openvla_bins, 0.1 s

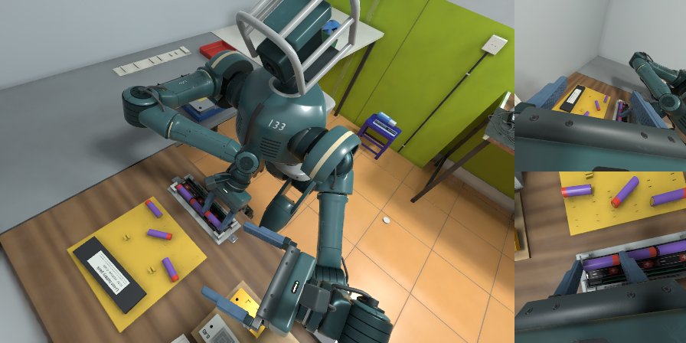R -120 129 722, -48 77 42, -71 -62 33, 64. L -41 139 407, -88 -36 30, 47 -66 58, 110. Base. Camera 715, 16 -60 -78

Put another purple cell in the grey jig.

127 130 131 128 128 128 122 128 128 128 128 128 128 255 128 128 128
